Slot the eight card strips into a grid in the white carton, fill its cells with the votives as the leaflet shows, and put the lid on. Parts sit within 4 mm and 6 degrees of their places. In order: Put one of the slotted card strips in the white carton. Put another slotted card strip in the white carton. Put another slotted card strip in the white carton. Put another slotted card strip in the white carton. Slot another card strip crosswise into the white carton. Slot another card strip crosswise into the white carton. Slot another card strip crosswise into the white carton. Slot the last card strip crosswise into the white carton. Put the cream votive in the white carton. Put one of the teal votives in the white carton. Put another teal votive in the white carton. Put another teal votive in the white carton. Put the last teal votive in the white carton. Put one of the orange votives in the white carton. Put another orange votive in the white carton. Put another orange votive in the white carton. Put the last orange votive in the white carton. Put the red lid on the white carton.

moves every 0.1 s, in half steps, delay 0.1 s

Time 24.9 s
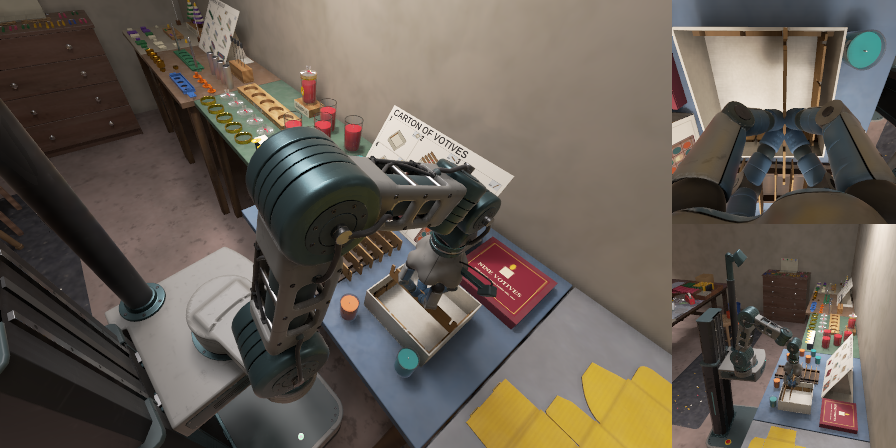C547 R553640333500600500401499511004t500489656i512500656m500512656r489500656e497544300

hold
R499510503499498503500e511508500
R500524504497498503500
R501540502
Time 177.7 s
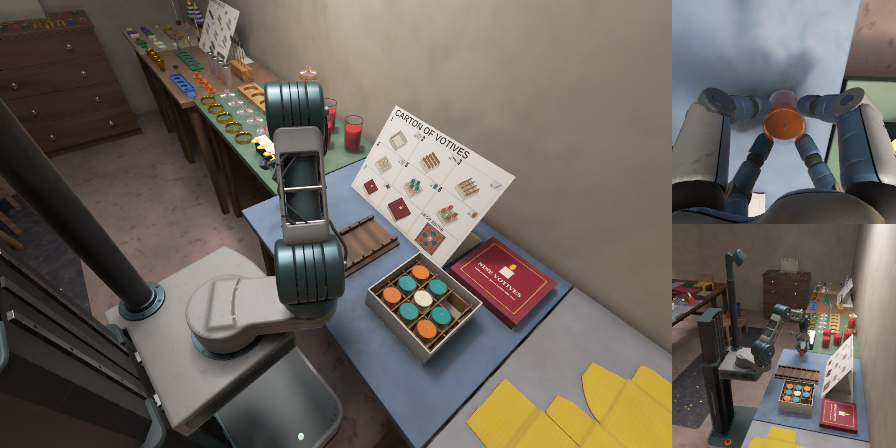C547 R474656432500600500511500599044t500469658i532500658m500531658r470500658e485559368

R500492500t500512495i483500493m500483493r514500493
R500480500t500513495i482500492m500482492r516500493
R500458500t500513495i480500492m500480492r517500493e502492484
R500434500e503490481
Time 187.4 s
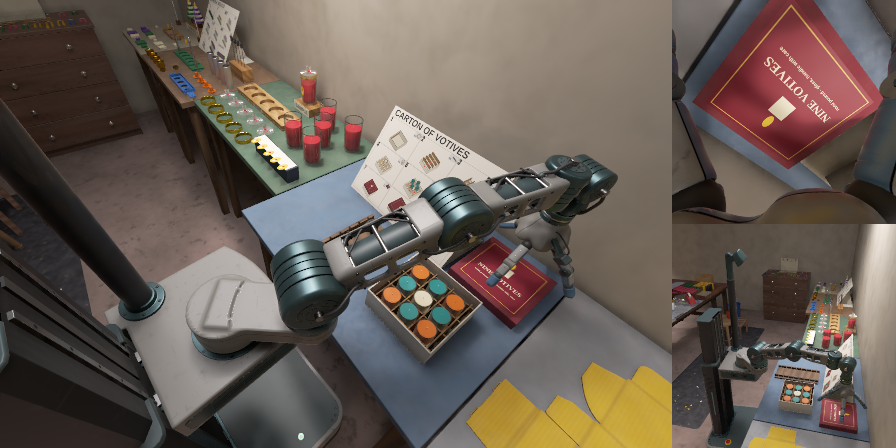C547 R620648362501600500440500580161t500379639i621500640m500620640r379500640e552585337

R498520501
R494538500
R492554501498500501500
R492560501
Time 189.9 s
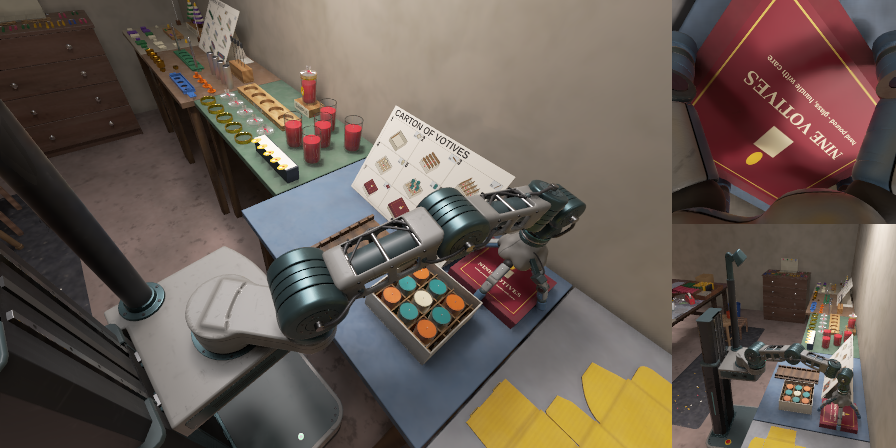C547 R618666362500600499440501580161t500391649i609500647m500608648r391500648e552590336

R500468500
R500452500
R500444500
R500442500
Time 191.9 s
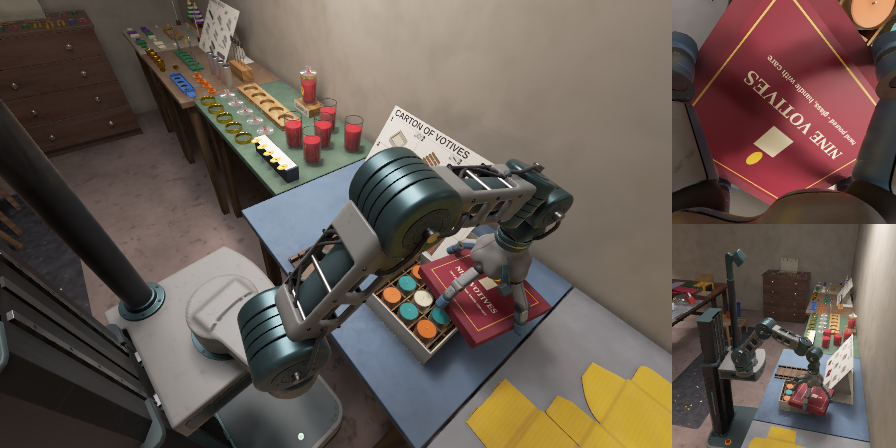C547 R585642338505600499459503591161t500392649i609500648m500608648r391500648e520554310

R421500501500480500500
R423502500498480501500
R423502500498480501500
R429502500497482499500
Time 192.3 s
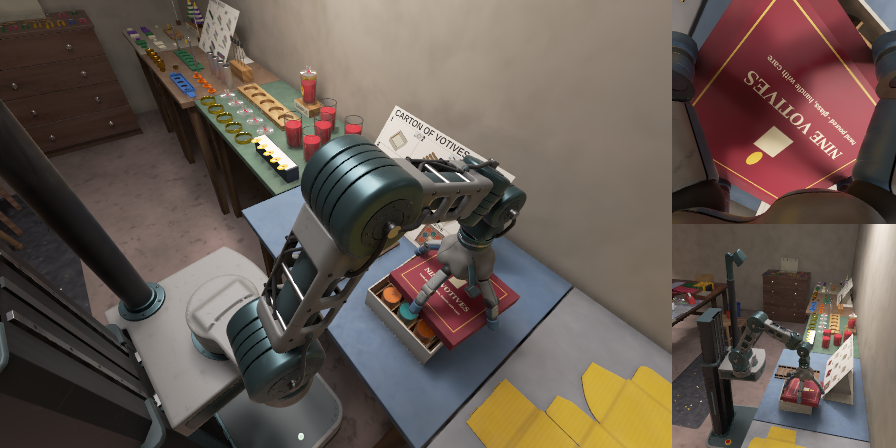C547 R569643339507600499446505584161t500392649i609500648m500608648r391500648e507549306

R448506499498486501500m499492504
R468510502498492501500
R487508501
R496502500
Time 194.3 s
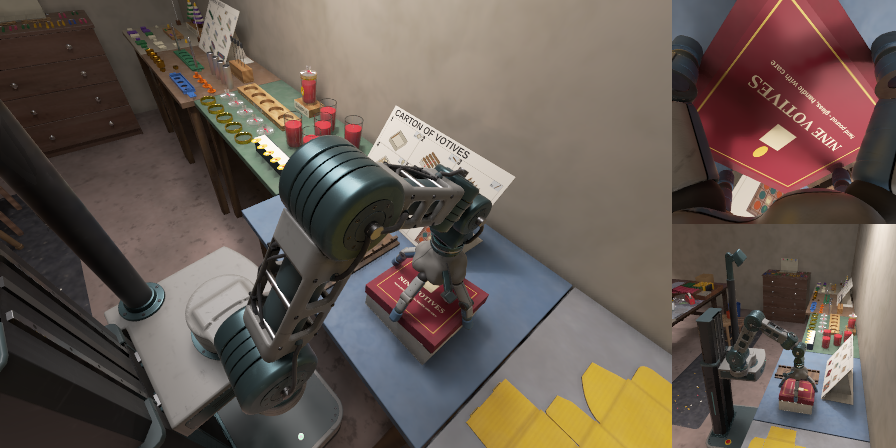C547 R559649339504600498438504579161t500395650i609500648m500601653r396500651e504549305

R499524503501498504500
R497526503r502500501
R497526503
R496526501r505500503
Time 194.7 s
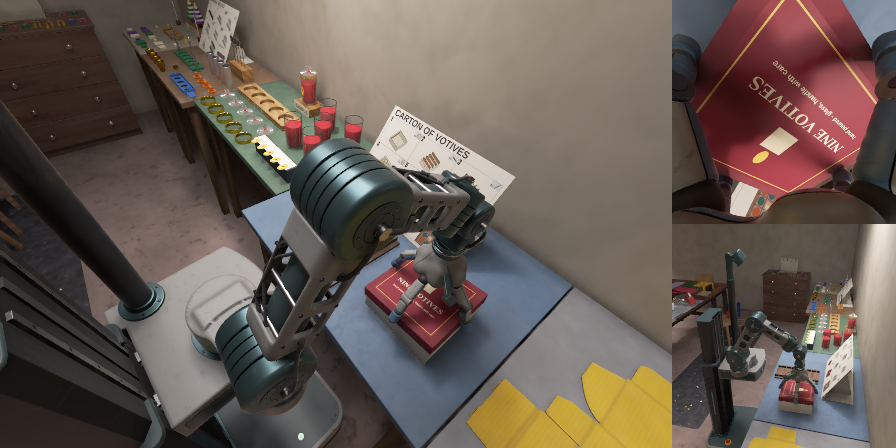C547 R559652340501600499439502579161t500394650i609500648m500603652r393500649e507550306

R498528501r504500502
hold
hold
hold
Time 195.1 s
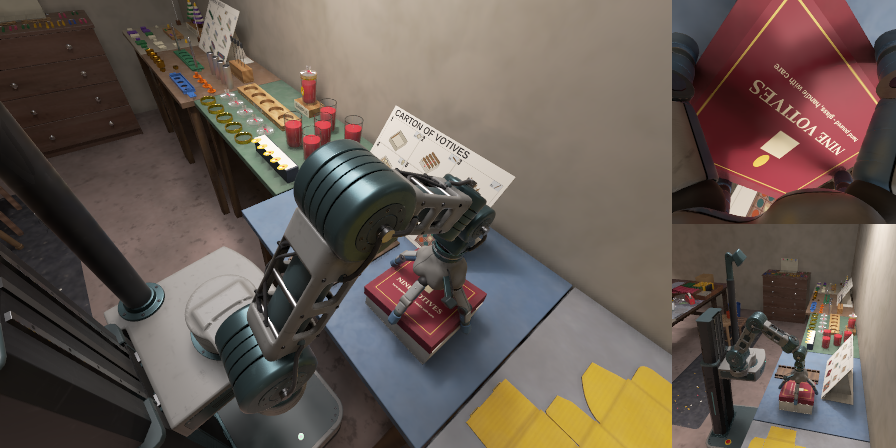C547 R559653340501600500438500579161t500392649i611500647m500605650r392500648e508550306

hold
Rt500503502i495500503m500498501r502500502
Rt500501500i499500500m500499500r501500500
Rt500498498i502500498m500502498r498500498
Rt500496497i504500497m500504497r496500497
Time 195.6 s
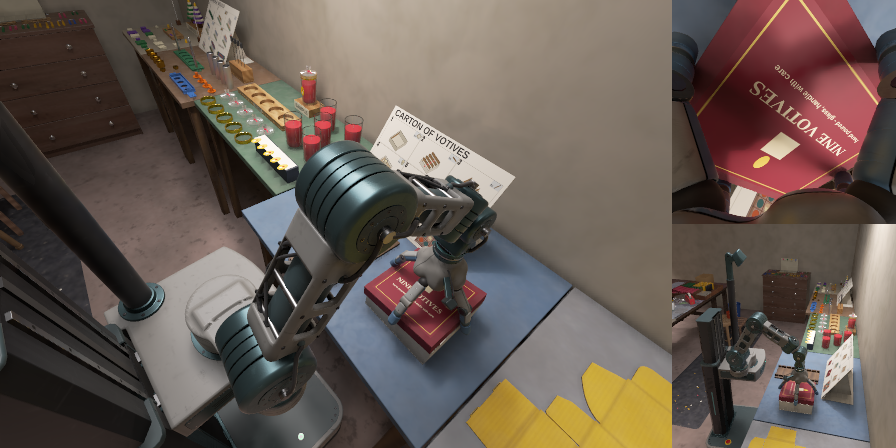C547 R559653340500600501438499579161t500392648i612500646m500606650r391500648e508550306

Rt500489493i510500494m500513492r489500493
Rt500487492i511500493m500517489r487500491
R496508501t500492494m500515489r491500494
Rt500497498i501500499m500510492r497500498
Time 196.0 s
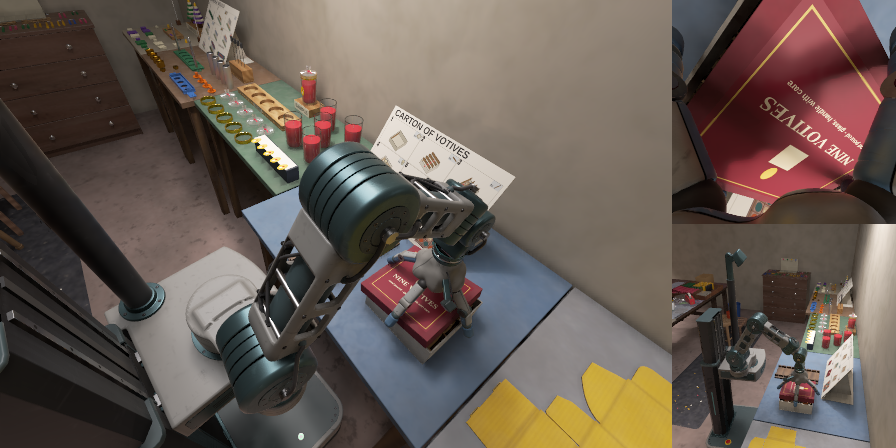C547 R559655340500600501438499579161t500381641i622500640m500619641r381500641e508551306

R500496500i498500501m500501499
R500488500500500500500m500497502
R500478500m500495504
R500466500
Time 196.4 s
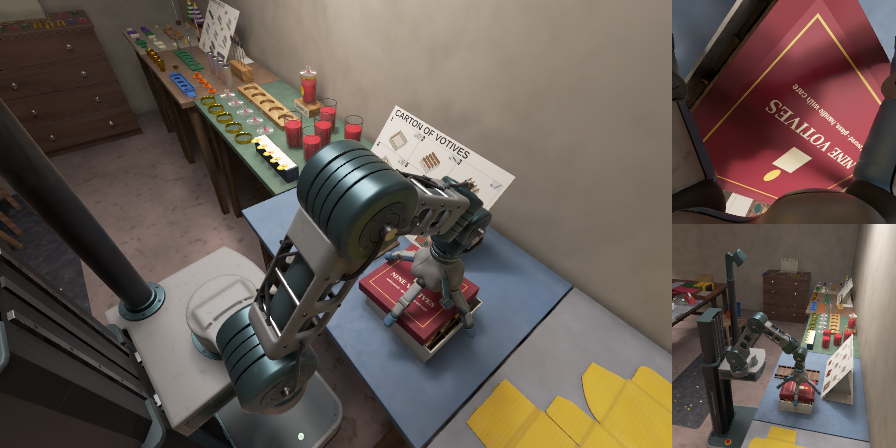C547 R559654340501600500438501578161t500378639i622500639m500624637r378500639e508551306

R500448500
R500428500
R500416500
R500418500
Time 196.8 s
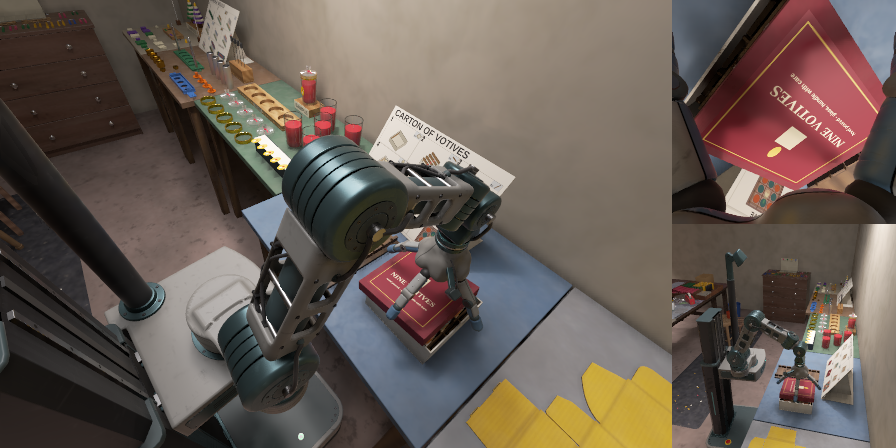C547 R559643340501600500438501578161t500378639i622500639m500622639r378500639e504548304

R500432500
R500454500
R500476500
hold
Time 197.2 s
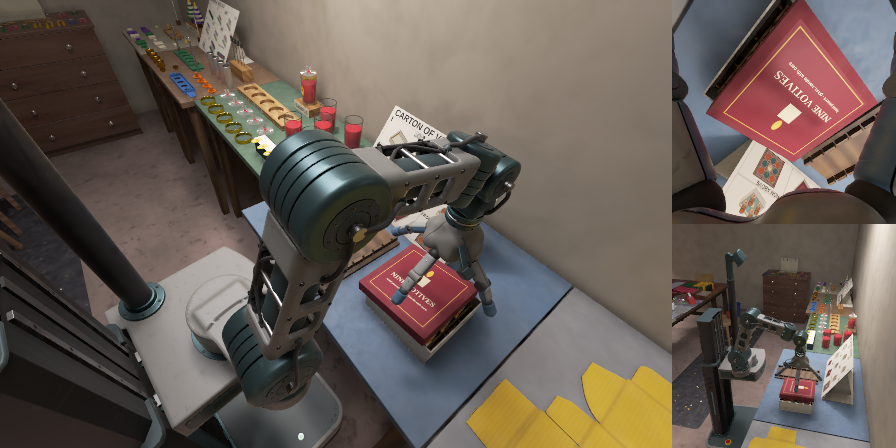C547 R559629340501600500438501578161t500378639i622500639m500622639r378500639e500545302

hold
hold
R498508505497500499500
R495520509497500497500
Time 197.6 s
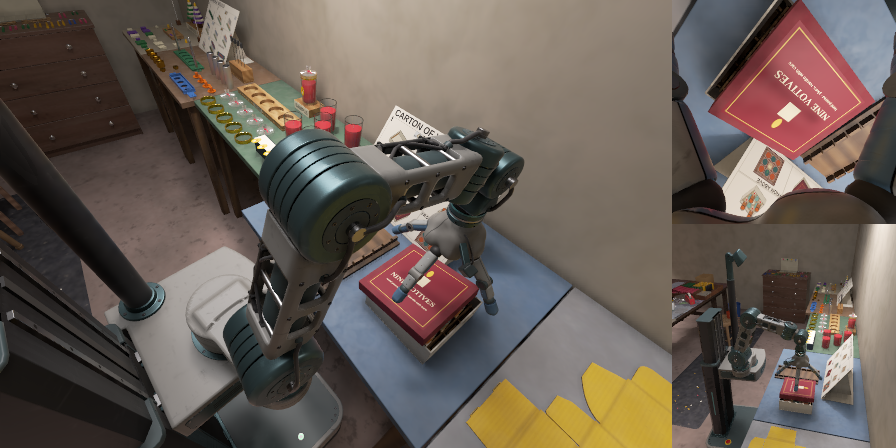C547 R559628340501600500438501578161t500378639i622500639m500622639r378500639e500545302

R490536513493500494500
R487548516490498491500
R484556519488498492500
R484558519488498492500
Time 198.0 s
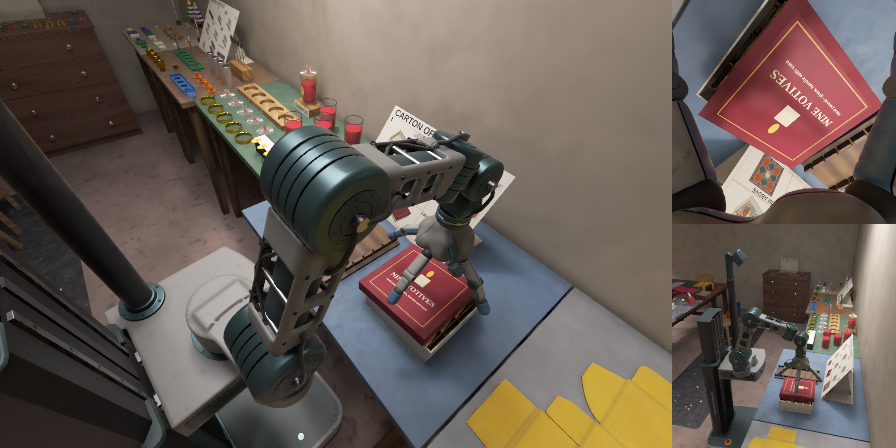C547 R557635342504600495438506578161t500378639i622500639m500622639r378500639e500546305

R487554516491500493500
R489548511493500494500
R495542504
R501534497e509516507
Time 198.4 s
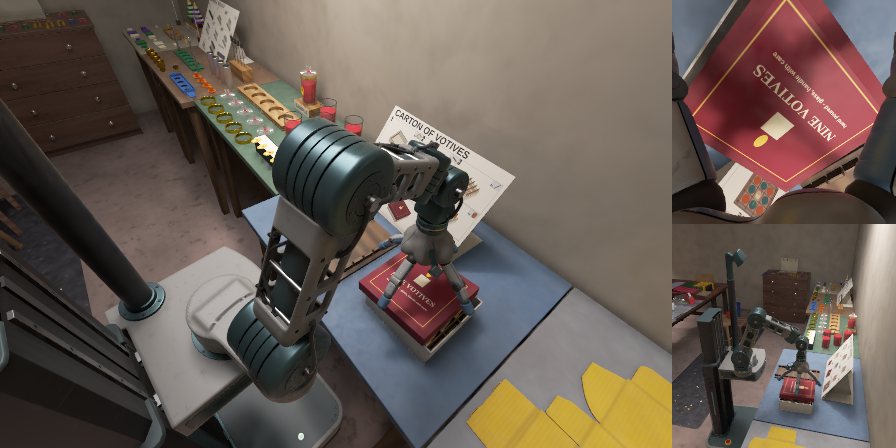C547 R554646345509599488438515577161t500378639i622500639m500622639r378500639e502547311

R503526497
R500520496
R500512500
hold
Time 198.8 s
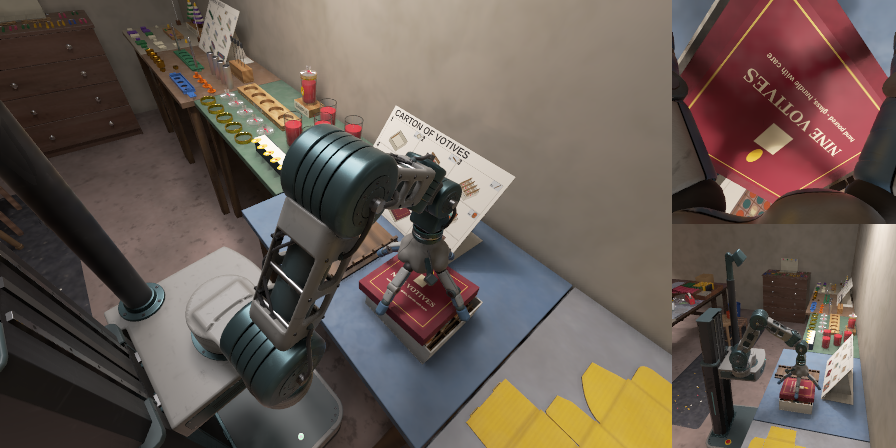C547 R555653345509599488438516577161t500378639i622500639m500622639r378500639e504549313

R500500500
hold
Rt500507504i493500504m500493504r507500504
Rt500514509i487500509m500487509r514500509
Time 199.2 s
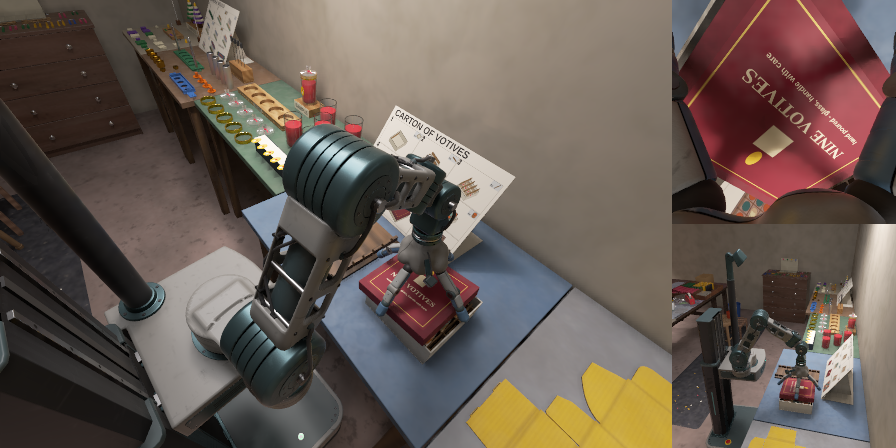C547 R555653345509599488438515577161t500378639i621500639m500621640r378500639e504550313

Ri487500509m500487509r513500509
Rt500511507i488500508m500488508r512500508
Rt500502501i496500502r508500506
Rt500503502i494500503m500495503r504500502
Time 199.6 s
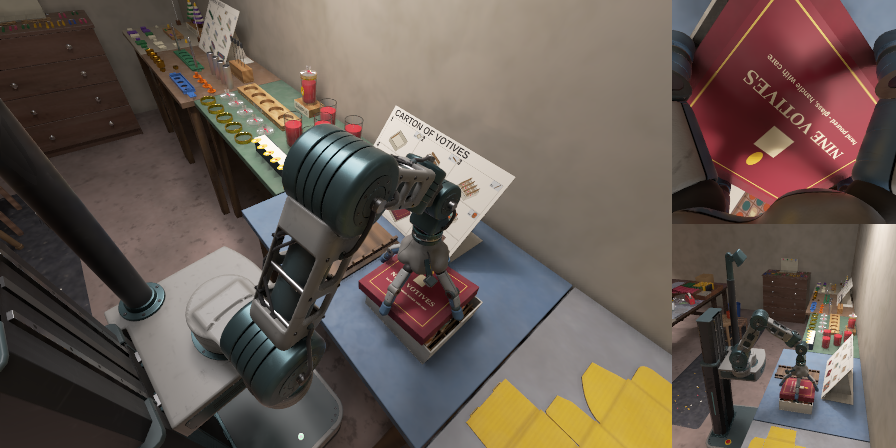C547 R555653345509599488438515577161t500391647i610500647m500609648r391500648e504549313

Rt500504502i492500504m500494503r505500502
Rr504500502
Ri493500504
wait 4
R501496497
R502490495503500503500
R505488491506500504500
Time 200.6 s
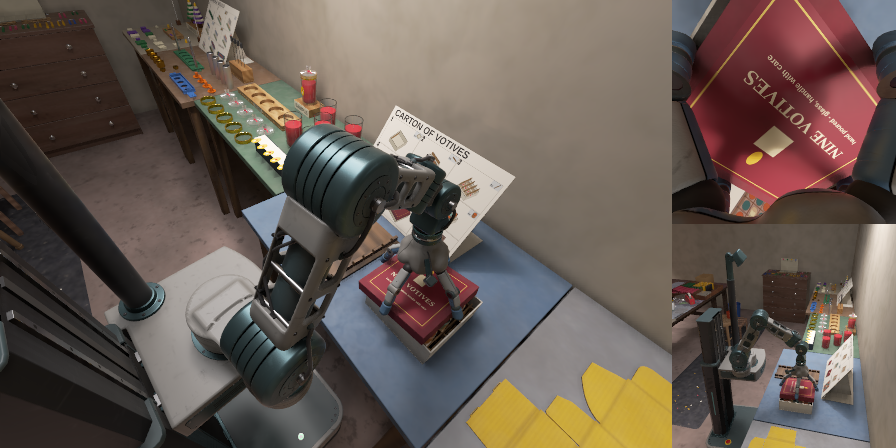C547 R555653345509599488438515577161t500391647i609500647m500608648r391500648e504549312

R508488488507500506500
R513490484507500506500
R514492481506500504500
R513494484
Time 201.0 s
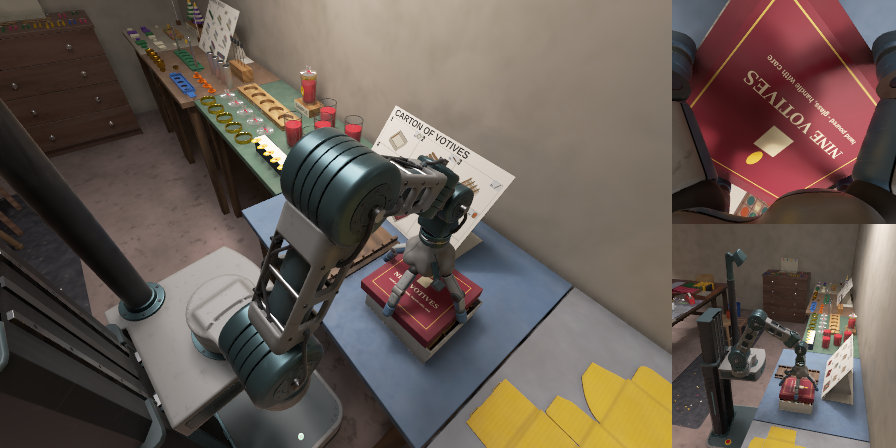C547 R556650342506600492437510577161t500391647i609500647m500608648r391500648e504549309

R510496487
R509500490
R506500493
R503500497
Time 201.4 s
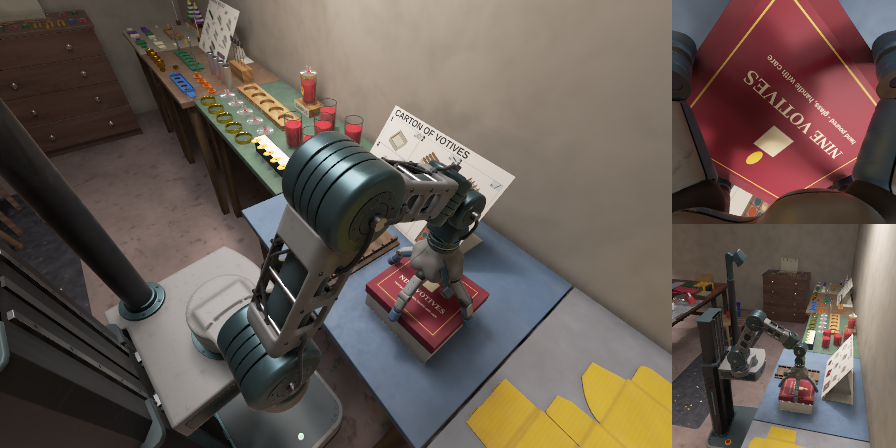C547 R558650340505600494437508577161t500391648i609500648m500608648r391500648e504549307

R503500497500500500500
hold
hold
R503502497506500504500
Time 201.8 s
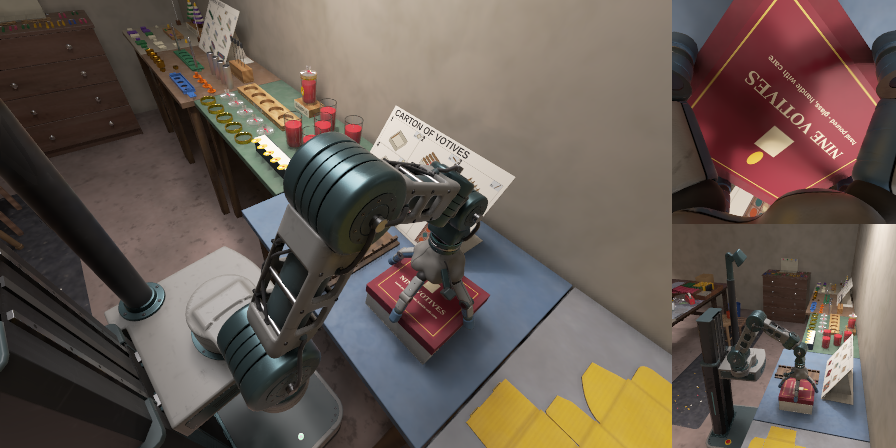C547 R559650339505600494437508577161t500392648i609500648m500609648r391500648e505549307

R502506495510500509500
R502512495509500507500
R502516499506500504500
R500518500
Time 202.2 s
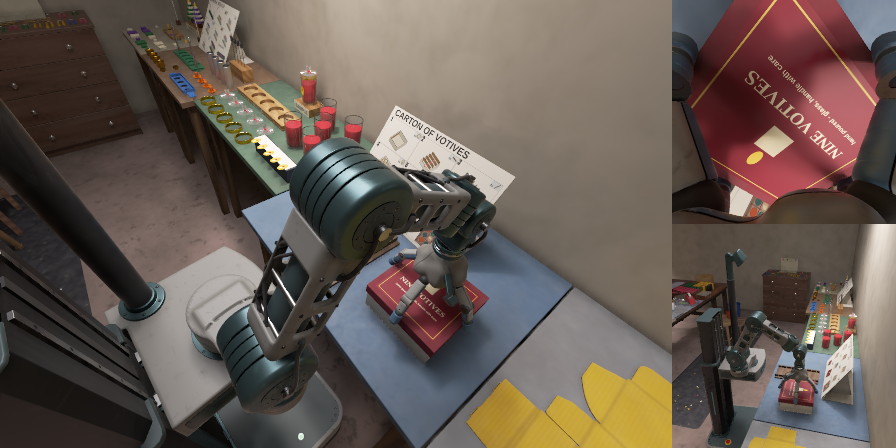C547 R559651339501600499437501578161t500392648i609500648m500609648r391500648e506550305

R498520501
R498516501
R500510500i495500503m499493504r506500503
R500506500
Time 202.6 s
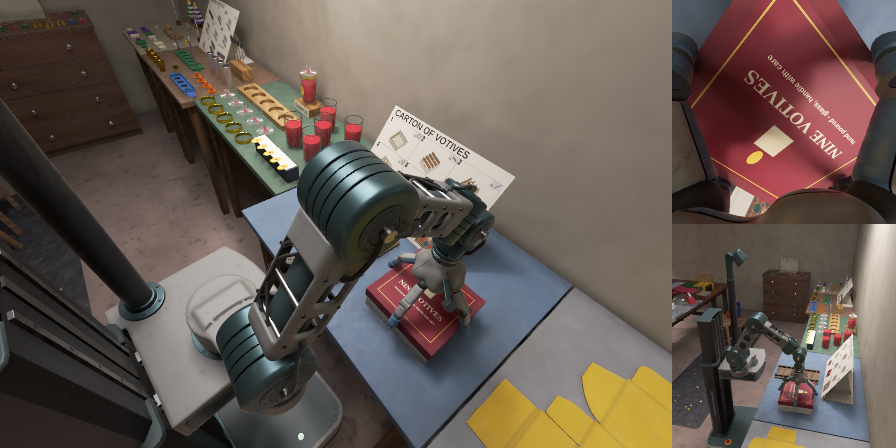C547 R559655339500600500437500578161t500392648i609500648m500609648r391500648e508551306

hold
Rm499494503r504500502
hold
Rt500502501i495500502m499496502r503500501
Rt500501501i499500501m500499501r501500501
Rt500499499i501500499m500501499r499500499
Rt500497498i503500498m500503498r497500498
Rt500494496i505500496m500505496r495500496
Rt500488492i512500492m500513491r488500492
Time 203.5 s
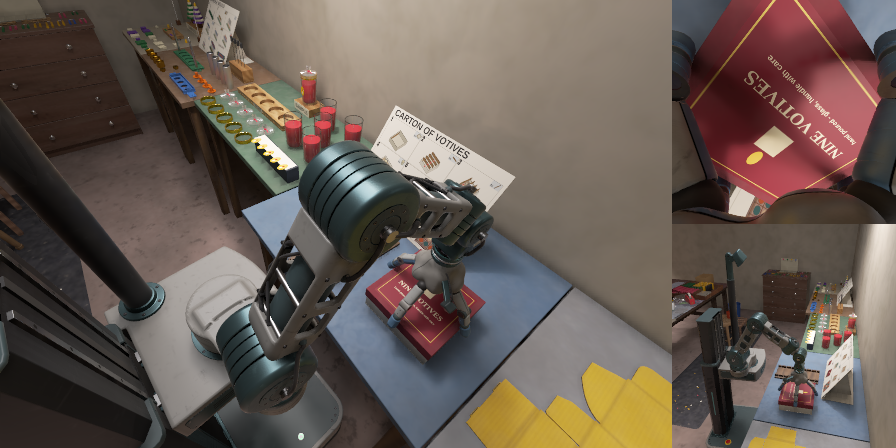C547 R559655339500600500437500578161t500390647i611500646m500610647r390500647e508551306

Rt500490494m500511493
Ri506500496
Rr497500498
hold
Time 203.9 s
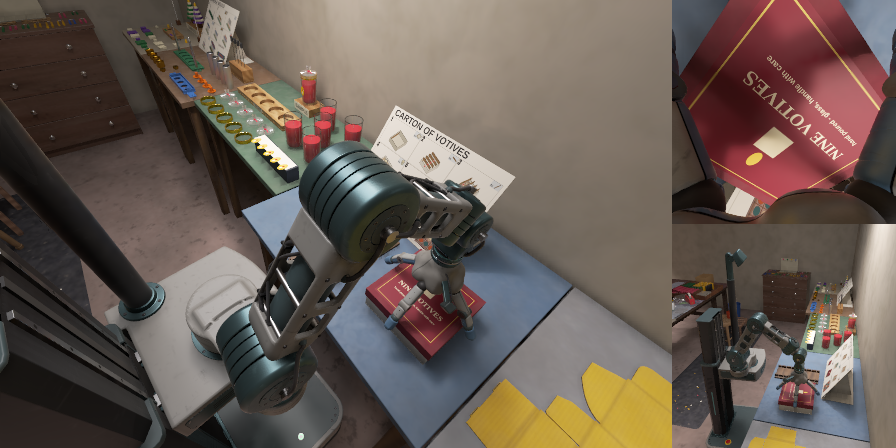C547 R559656339500600500437500578161t500378639i621500639m500622639r379500639e508551306

R500498500m500499500
R500492500
R500484500
R500472500
R500458500
